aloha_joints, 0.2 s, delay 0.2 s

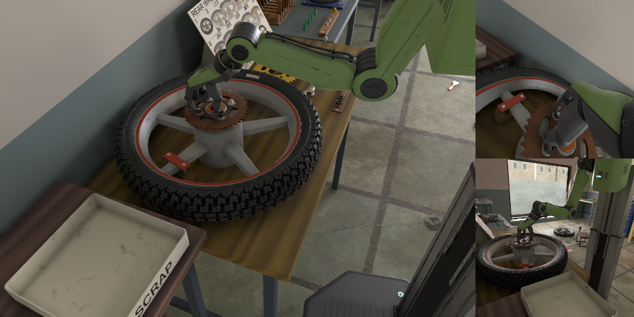R joints 12 5 96 -71 13, 556 -199 178, 1 5 -100, 98 -20 0, 28, tips 20 20 124, 15 83 125, 7 43 74, -10 40 66. Torso joints 896. Base. Camera 272 549 777, 19 -69 -70, -97 -22 -6
[0.206, 0.094, 1.674, -1.233, 0.233, 0.29, 0.020, 0.020, 0.124, 0.015, 0.083, 0.125, 0.007, 0.043, 0.074, -0.010, 0.040, 0.066, 0.896, 0.000, 0.000, 0.000]

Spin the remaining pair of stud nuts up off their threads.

[0.155, 0.106, 1.736, -1.250, 0.240, 0.36, 0.015, 0.010, 0.124, 0.015, 0.074, 0.124, 0.007, 0.043, 0.074, -0.010, 0.040, 0.066, 0.896, 0.000, 0.000, 0.000]
